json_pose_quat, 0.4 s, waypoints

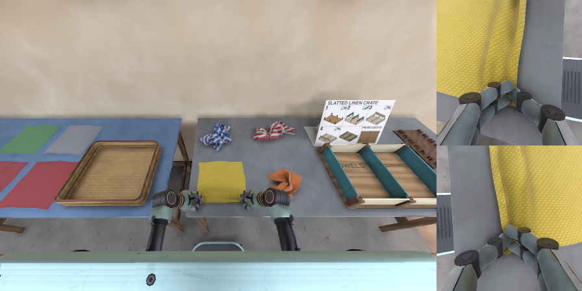R 365 -131 22, 26 39 -88, 97 -10 23, 0, tips 0 -6 147, 12 3 148, -12 5 148. L 361 99 22, 25 -45 -86, -97 -11 -23, 0, tips 0 7 147, 12 -2 147, -12 -6 148. Base. Head 0 52. Camera 123 0 787, 62 0 -79, 0 -100 0
{"right": {"position": [0.365, -0.131, 0.022], "rotation": [0.056, -0.704, -0.668, -0.235], "gripper": 0.000, "thumb": [0.000, -0.006, 0.147], "index": [0.012, 0.003, 0.148], "middle": [-0.012, 0.005, 0.148]}, "left": {"position": [0.361, 0.099, 0.022], "rotation": [0.080, 0.700, -0.662, 0.256], "gripper": 0.000, "thumb": [0.000, 0.007, 0.147], "index": [0.012, -0.002, 0.147], "middle": [-0.012, -0.006, 0.148]}, "base": [0.000, 0.000, 0.000], "head": [-0.002, 0.908]}

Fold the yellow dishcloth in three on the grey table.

{"right": {"position": [0.364, -0.130, 0.016], "rotation": [0.060, -0.704, -0.668, -0.231], "thumb": [0.000, 0.025, 0.125], "index": [0.012, -0.023, 0.132], "middle": [-0.012, -0.022, 0.132]}, "left": {"position": [0.360, 0.098, 0.017], "rotation": [0.084, 0.701, -0.661, 0.253], "thumb": [0.000, -0.025, 0.125], "index": [0.012, 0.022, 0.132], "middle": [-0.012, 0.021, 0.132]}, "head": [-0.019, 0.910]}
